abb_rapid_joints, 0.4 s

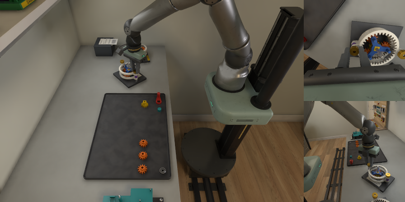R joints -32 34 -48 108 32 52 98, 524 -43 86, 0 0 -100, 78 -63 0, 22. Torso joints 512. Base. Camera 441 762 662, 0 -71 -71, -100 0 1
MoveAbsJ [-32.1,34.1,-48.3,107.8,31.5,52.4,97.8], vmax, fine, tool0;
g_MoveTo 21.5;
Set_torso [511.9];
Set_base [0.0,0.0,0.0];

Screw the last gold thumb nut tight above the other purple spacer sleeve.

MoveAbsJ [-38.7,39.5,-58.5,107.7,40.3,56.6,139.0], vmax, fine, tool0;
g_MoveTo 31.5;
Set_base [0.0,-0.1,0.0];
